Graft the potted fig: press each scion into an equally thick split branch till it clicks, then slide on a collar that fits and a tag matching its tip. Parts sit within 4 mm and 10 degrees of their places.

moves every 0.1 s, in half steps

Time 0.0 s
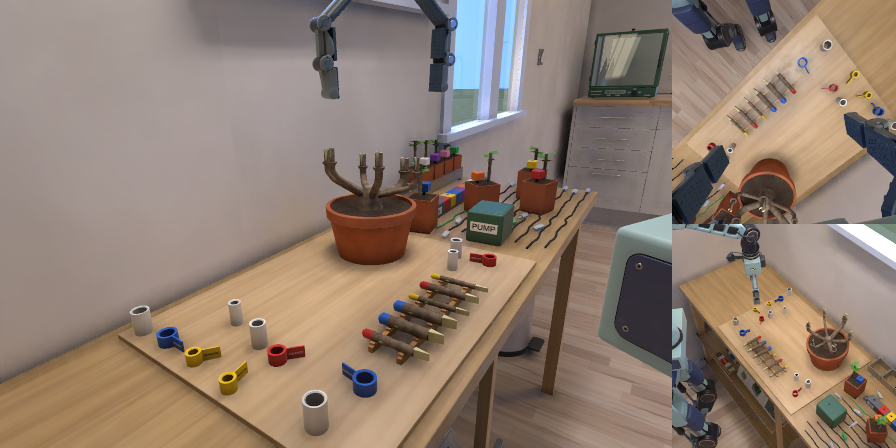C519 R517508382500600501409500458138e572402324

hold
hold
R500502497499502502500
R495506494496506502500
R493510490495512504500
R489512484492516507500
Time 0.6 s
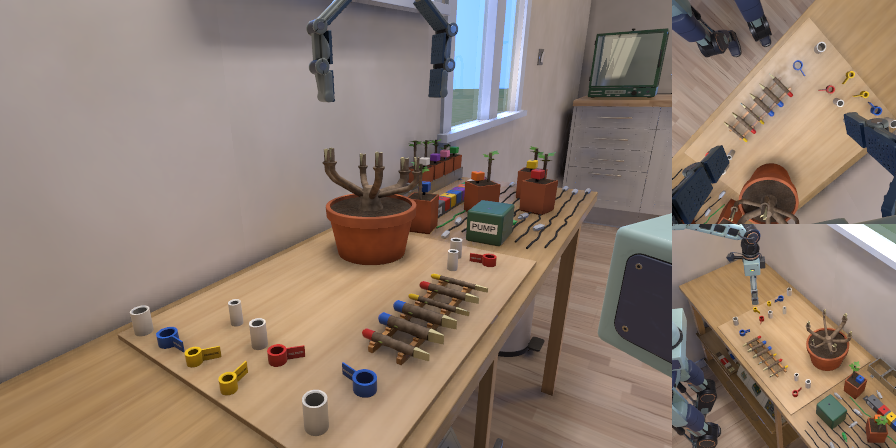C519 R516510381498600498407498462138e572402324

R487514480490520507500
R483518477487524507500e502502514
R478520473486530509500e502502517
R476520472483534509500e503502515
R474518468479538511500e502504517
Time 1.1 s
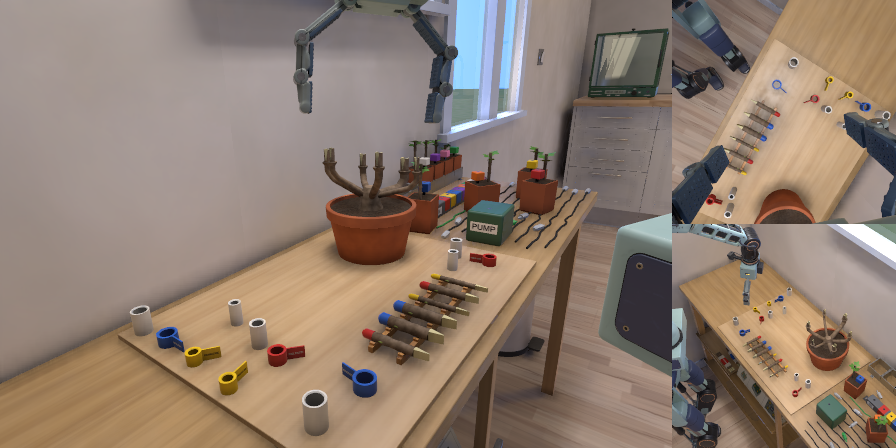C519 R510515373487598486401486491138e572402327

R471518468476542512500e504504518
R468516466473548512500e505504519
R464514468472552511500e507504520
R463510469469556511500e510504523
R461506472464560510500e513504525
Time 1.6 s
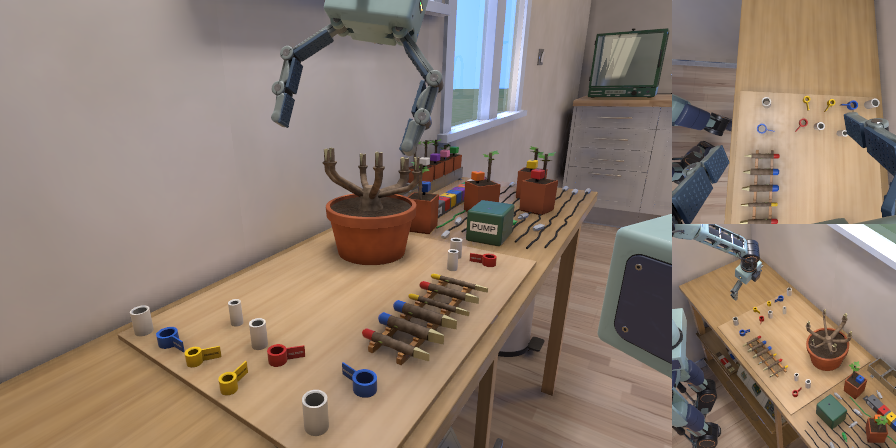C519 R501519364467590472412481543138e573403333

R460500477463562509500e515504527
R459494481458566508500e519506527
R460490487454568508500e522506527
R461484495451572508500e527508528
R462480504447574507500e532506527
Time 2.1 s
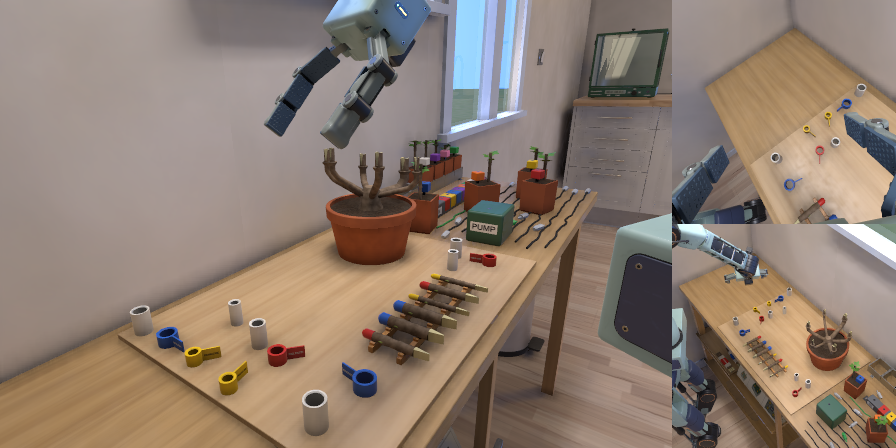C519 R490516361440573467458506591138e579405340

R467476510442574506500e535508527
R471472518440574507500e539508525
R478468526438574505500e544508521
R483466532435574506500e547506518
R488468536435574506500e549506512
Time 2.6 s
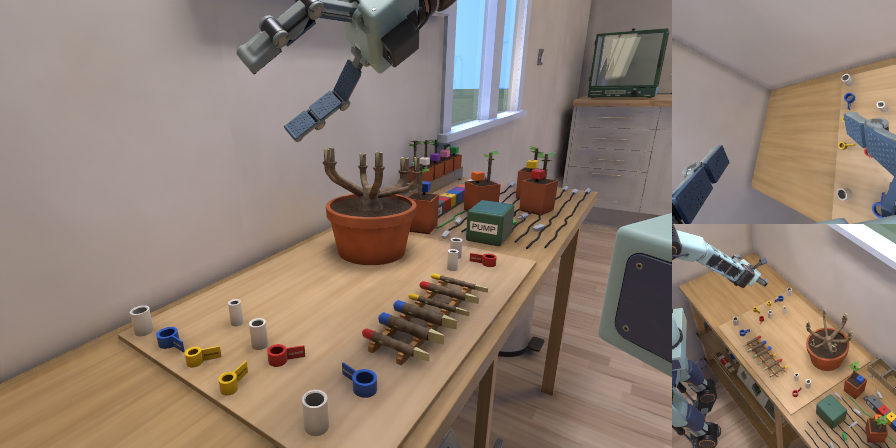C519 R484508367418554481521559578138e589407346

R490472536442570503500e548506504
R489484524457560497500e539502495
R488500503480544487500e522496484
R488518483507524475500e504490478
R493526480525508467500e491490478
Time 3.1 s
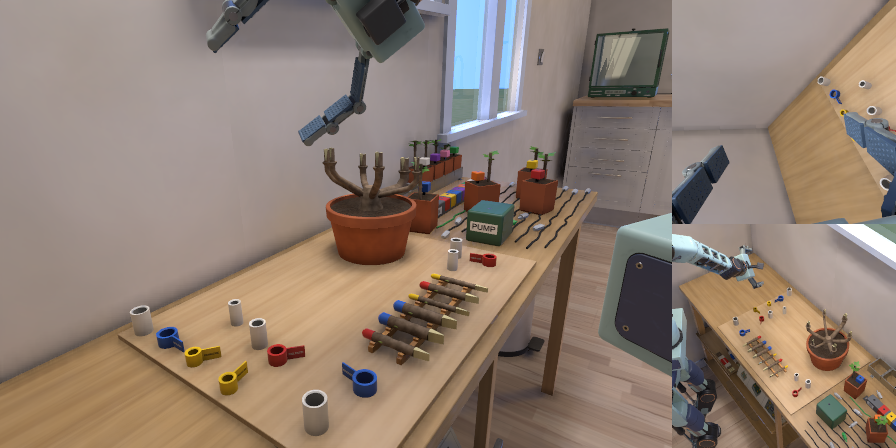C519 R481508369421561505555567550138e597406343

R500524487534500465500e490494487
R506516505534498465500e493500500
R513510515530498465500e497506513
R517502531525500467500
R522498537520500467500
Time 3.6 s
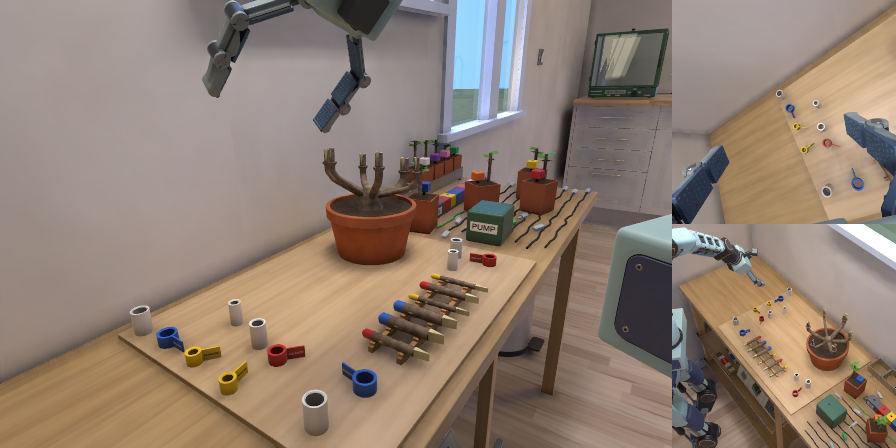C519 R484511373444579524571531564138e596407344

R531500539511502469500
R536502535504502468500
R540506530498500466500e503530555
R543508523494498465500e502534557
R545510514490496467500e498532552
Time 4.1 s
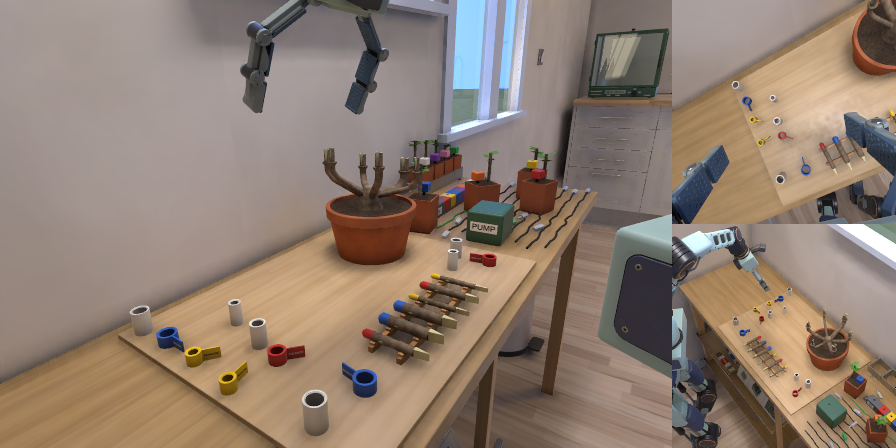C519 R494512380470592524576508565138e597414358

R545510504489492469500e498530546
R545510497485490471500e496530542
R543508493483490472500e492530540
R540506490482490474500e490528536
R535504487484488475500e489528531
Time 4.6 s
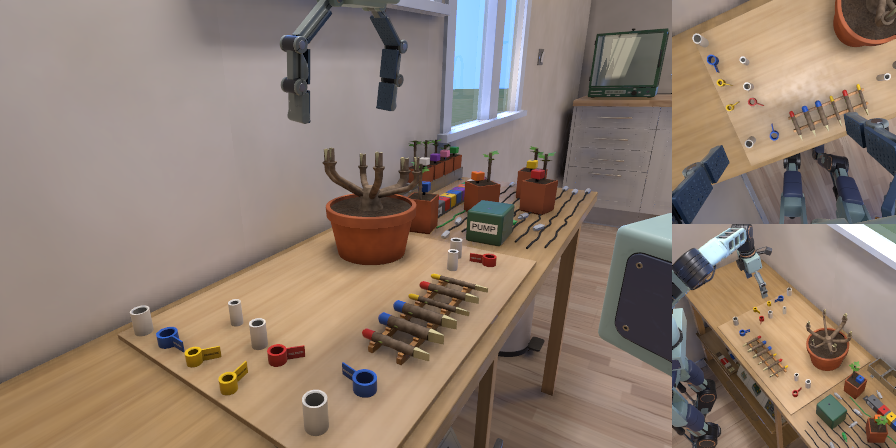C519 R505514379493599508570499571138e596422369

R534502485484488478500e489526527
R531500486485490481500e492522524
R527498488485490483500e493518520
R520498490487492487500e492516517
R516498489490492490500e495514514
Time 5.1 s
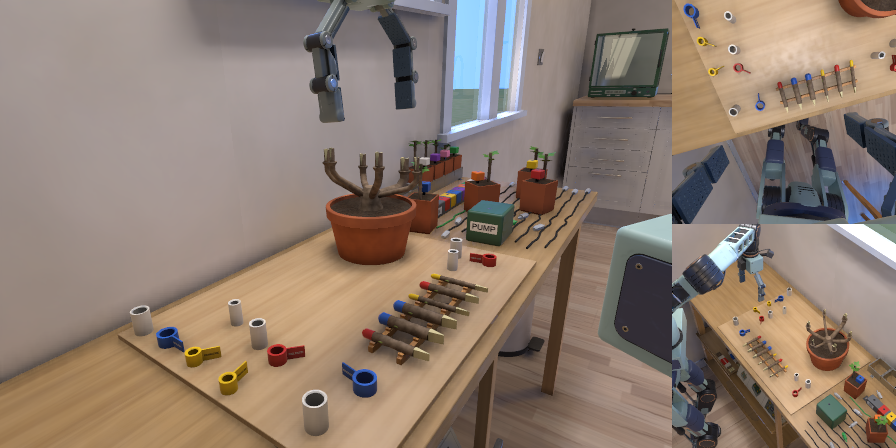C519 R513513375508600495563499578138e594428375

R512498494493494492500
R508498496494496495500
R504500498
hold
hold
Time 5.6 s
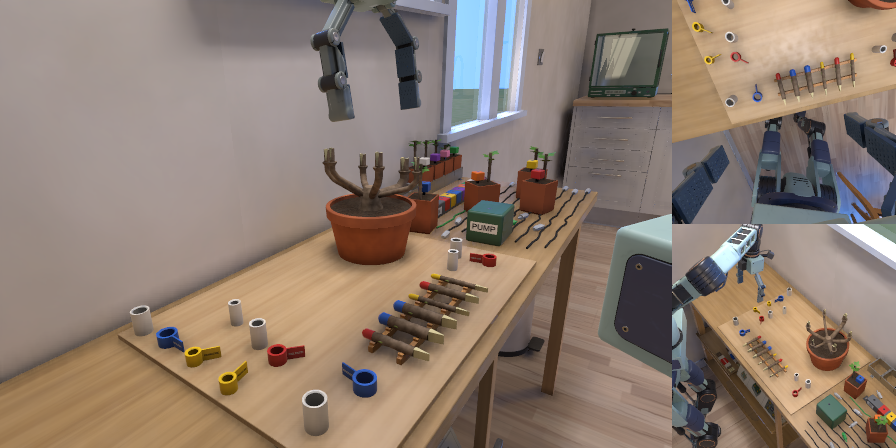C519 R514513375511599491561500580138e593429377

R500522500497500498460
R502546501492500494460
R502572501487500490460
R502586501486500489460
R503594500486500489460e463566545
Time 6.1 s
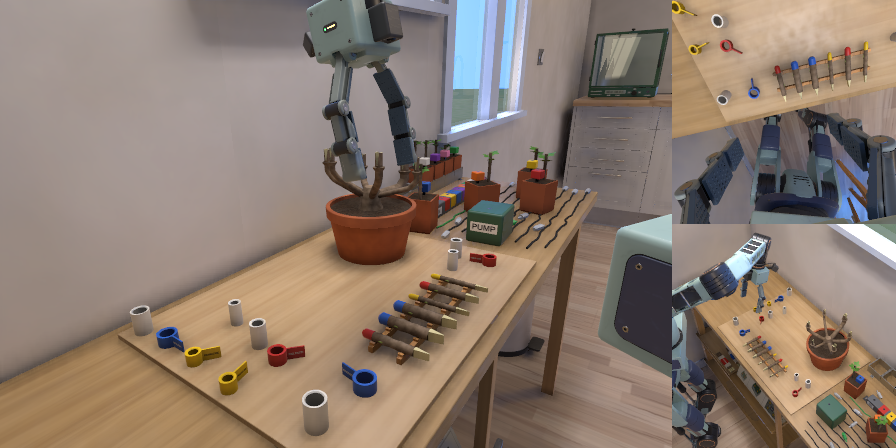C519 R515530375519597482561503579100e587437383

R503596500484500488460
R503594500484500488460
R502594501486498489460
R502594501484498491460
R502594501484498491500e465582526
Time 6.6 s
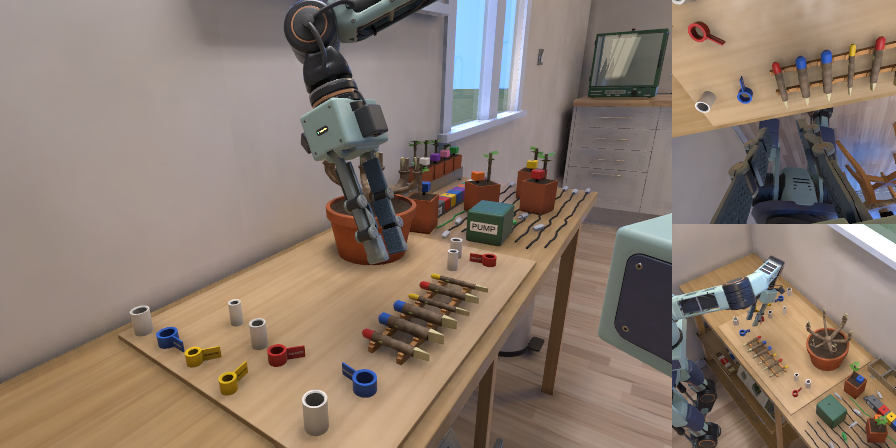C519 R515556375530590467560509579028e576457393

R502594501486498489500e461586521
R503590500486498489500e462582514
R503576500489498492500
R502556501492498494500
R500530500
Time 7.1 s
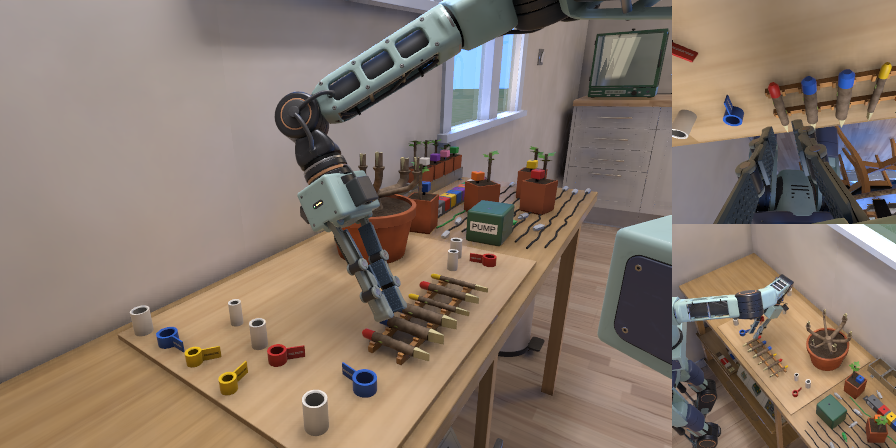C519 R516576375538582458560513579024e567477396

R500510500500500500500
hold
hold
hold
hold
R498518499
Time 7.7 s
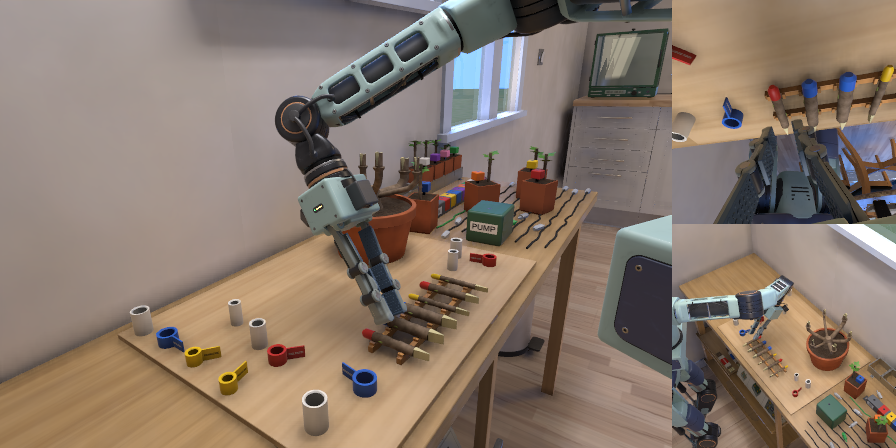C519 R516576375538583458560513579024e567478396

R497536498500502500493
R495542496
R497536498
R498530496
R497522498
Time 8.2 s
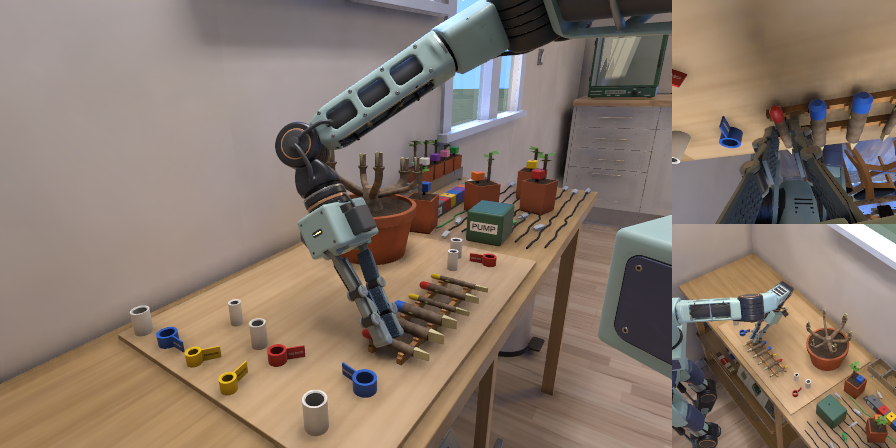C519 R515586374538582458561513578017e564484396

R498512499
hold
hold
R500500500500500500483
hold
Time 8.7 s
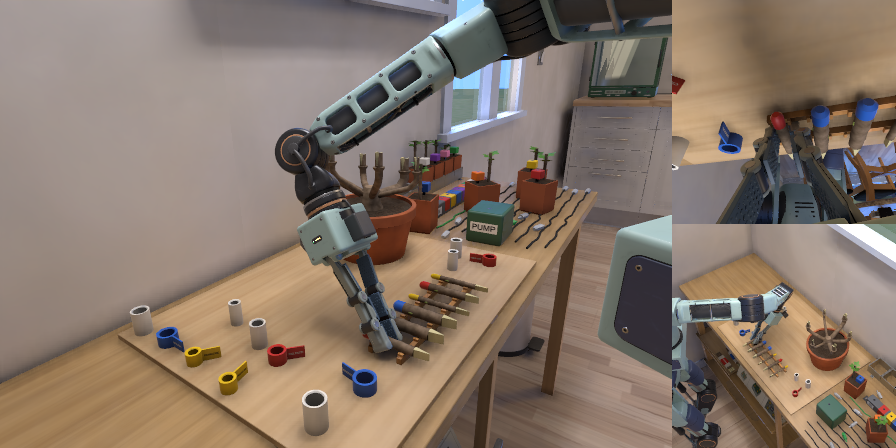C519 R515587374537583458561513578013e564485396

hold
hold
hold
hold
hold
hold
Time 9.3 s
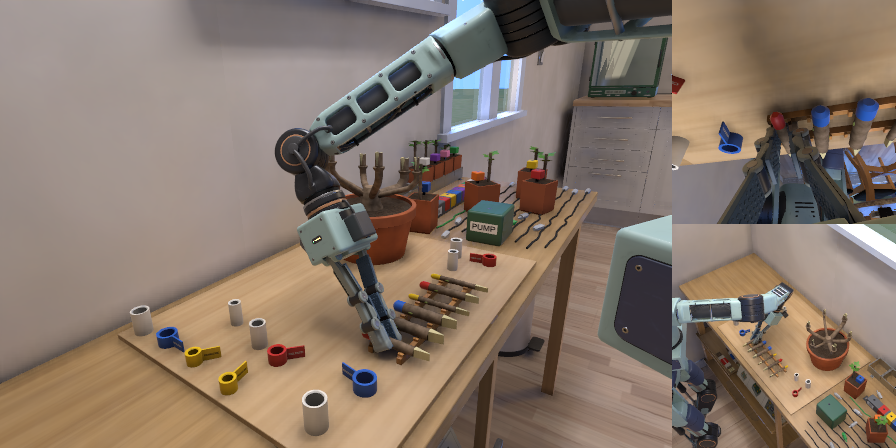C519 R515587374537582458561513578012e564485396

R501466508503504502500
R500434520505508506500
R499420534510516510500e552440504
R499426547515522514500
R499426557518526516500
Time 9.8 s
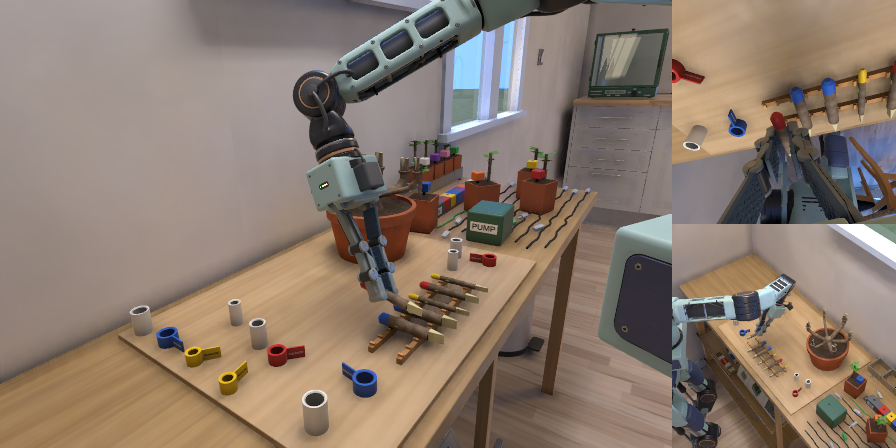C519 R515572381527588461568511573012e574472397

R499424560518526516500
R498424562519526515500
R498426562520526513500
R498426562523526513500e550442478
R499426560523526513500
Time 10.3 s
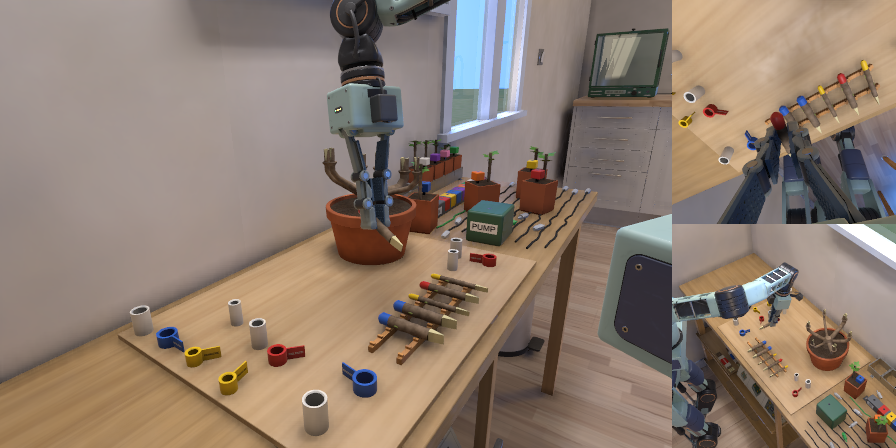C519 R514550399504597477584509554012e590454392

R499426560523526513500
R499426560523526510500
R498430562524526508500
R497434563524526508500
R500440563525526507500
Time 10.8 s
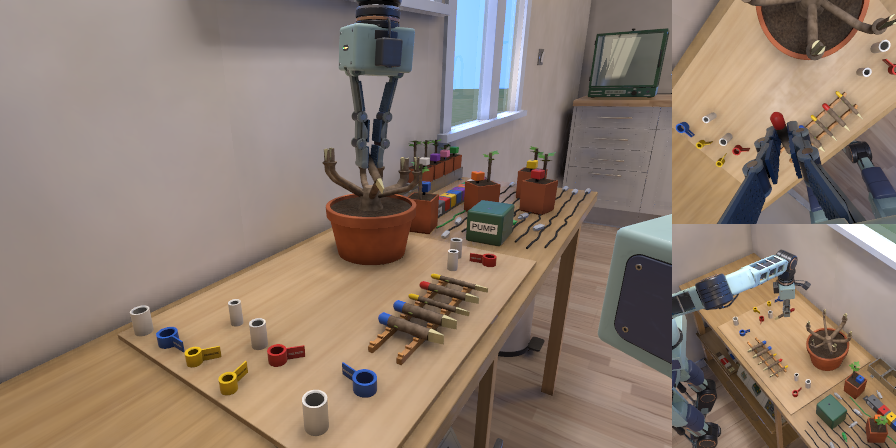C519 R514530416492600500594508534012e598439384

R501446561526526505500
R500454563526526505500
R500460563528526503500
R500468563526526502500
R500474563527526501500e481478483
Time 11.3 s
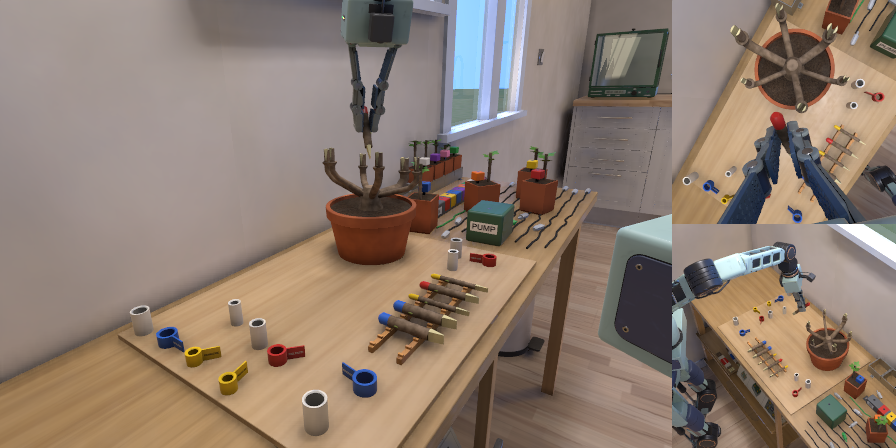C519 R514519433492596526599506511012e596429376

R501480564527524501500
R500486563528524499500
R500494563530526497500
R500500563528526496500
R501504564526526495500
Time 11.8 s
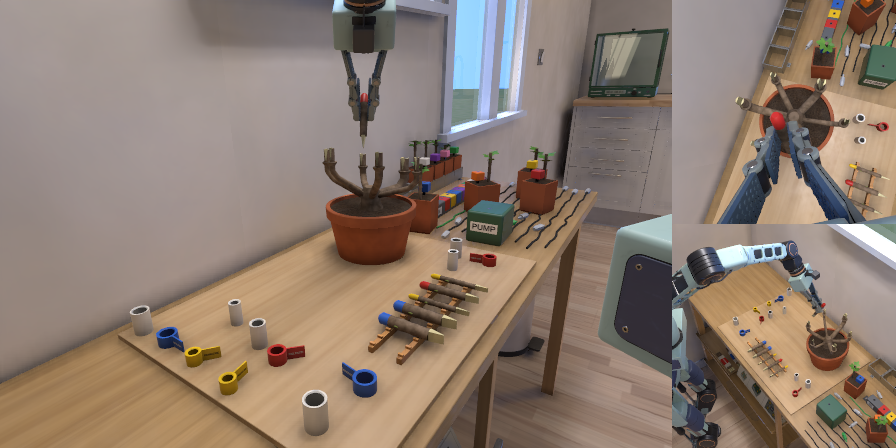C519 R514517450502586550599504489012e586426374

R503506562528526493500
R501506561528524493500
R501506561527524491500
R503508562526524489500
R503508562526524489500
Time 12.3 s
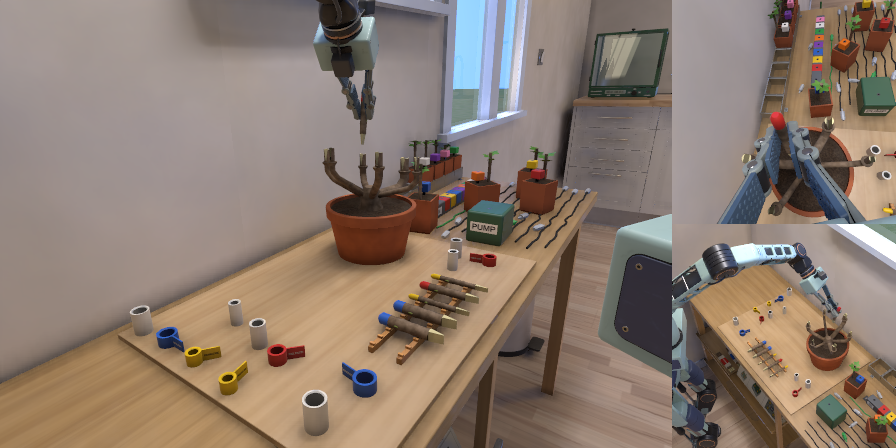C519 R515518465520573565595502469012e570433378

R503508562527526488500
R501508561525524487500
R500506550520520487500
R502504537514514491500
R502502517509508494500
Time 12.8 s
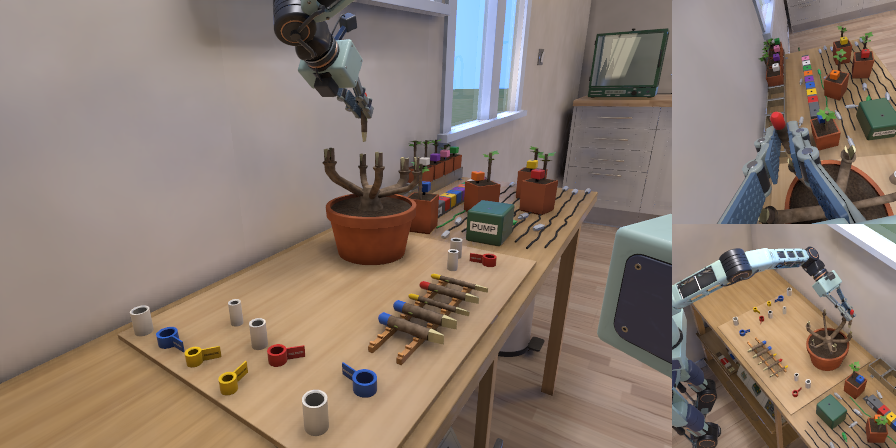C519 R515519480541556572587501450012e554448382

R501502506
hold
hold
hold
hold
R495516504
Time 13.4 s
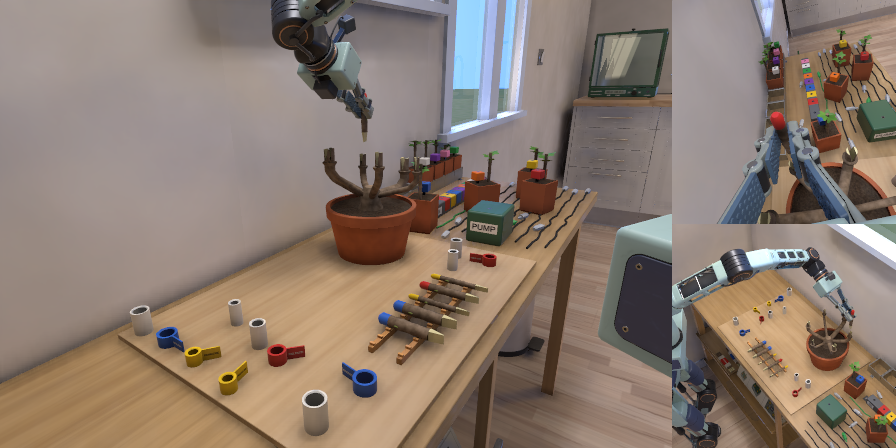C519 R515520480542555572586501450012e553450382

R491530508
R492536507
R496532502500500500500
R498530499
R499530502
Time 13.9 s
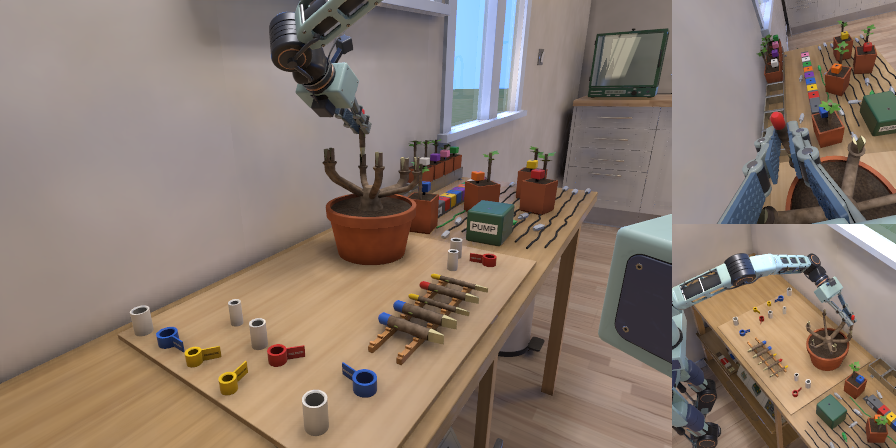C519 R514528481542555572586500449012e550455384

R499528502e503520510
R500528500e503520510
R500528500e496514505
R500532500e496514505
R499534502e499514504
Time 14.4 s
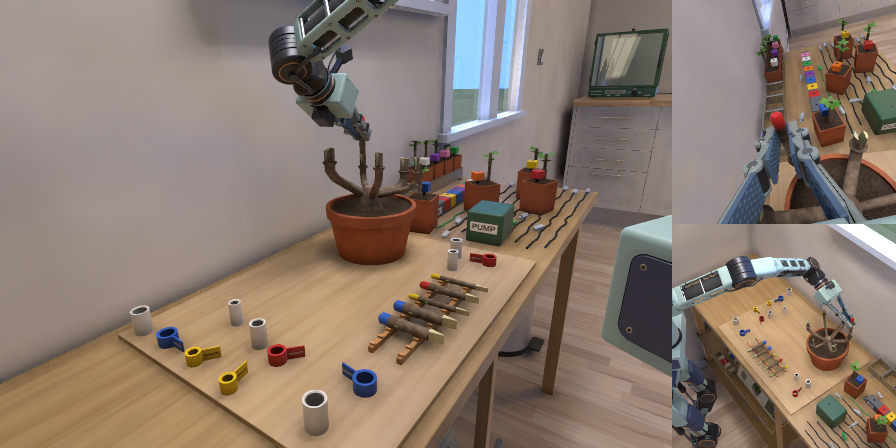C519 R514531481543553573586501449012e550459385

R499534502
hold
hold
R499514502
R499496502
R499494502
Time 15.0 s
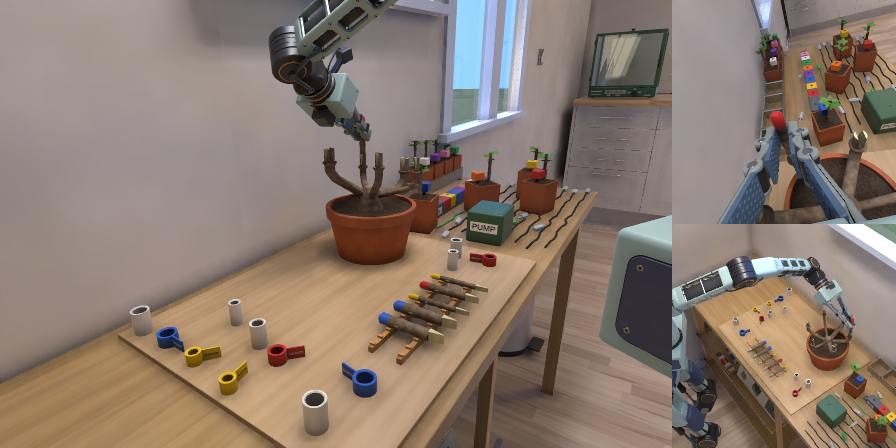C519 R514532481543555572586500449012e550458385

R499492502
hold
hold
R499494502500498500515
hold
hold
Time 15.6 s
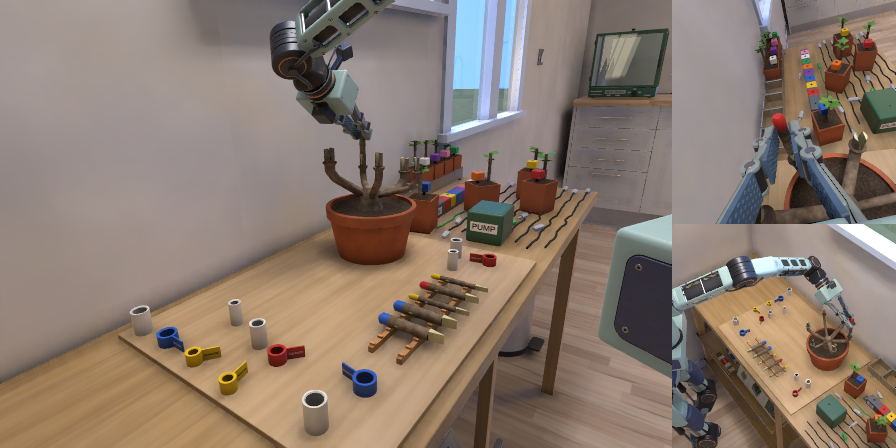C519 R514531482542555572586500449021e550457385

R500500500500500500500
hold
hold
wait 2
R494470485499500502513
R489438474495498504500
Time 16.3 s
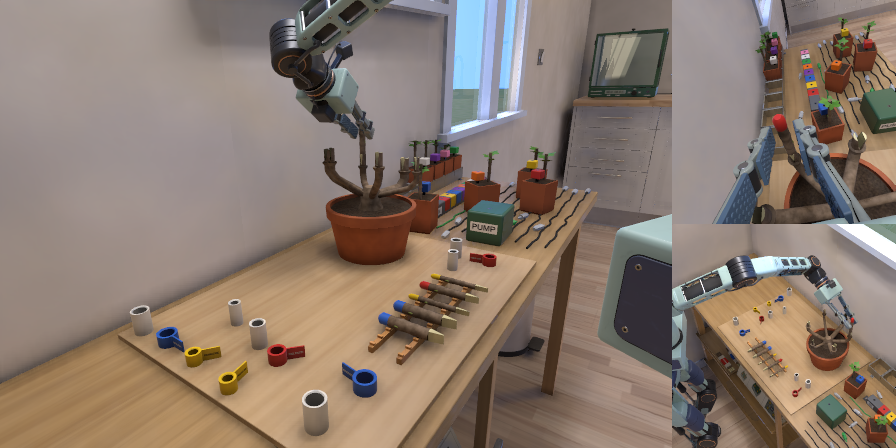C519 R513529481542556572586500449027e551456384

R502418484488498506500
R522424504481496508500
R544446511479494511500
R559476502482492511500
R571514489484488508500
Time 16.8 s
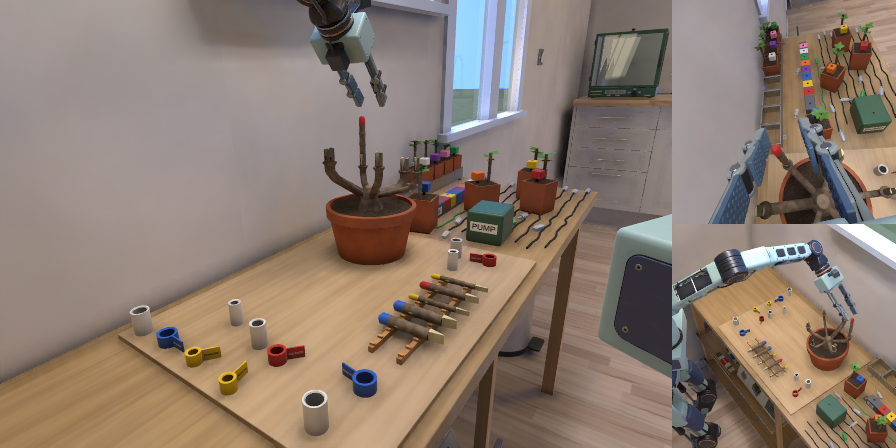C519 R521513479533569564589500454040e564442382

R580544478485486506500
R585558472486486505500
R583560470488488506500
R578562467486486505500
R573564467486486505500e572488492
